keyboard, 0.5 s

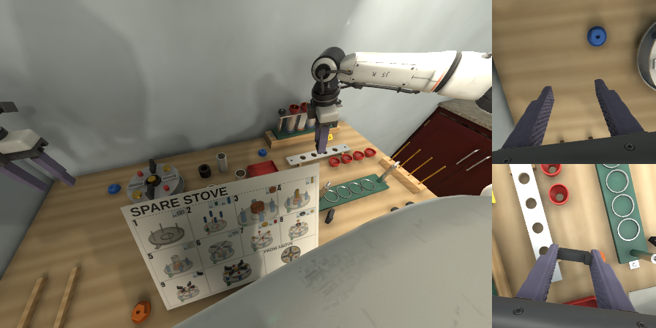R 262 390 437, 25 97 -1, -9 2 -100, 45. L -550 393 270, -1 100 0, 96 0 29, 60. Base. Head -24 49. Camera 1369, 0 75 66, 100 0 0

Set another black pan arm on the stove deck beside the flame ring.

R> a99 w5 i1 q20 l1 x10
